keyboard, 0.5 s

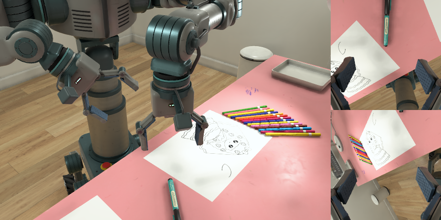R -99 348 555, 71 70 8, -69 72 -9, 96. L 11 381 454, 1 100 0, -99 1 -13, 96. Base. Camera 1256, 0 55 84, 100 1 0

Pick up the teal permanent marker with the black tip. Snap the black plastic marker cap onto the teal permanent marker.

esc
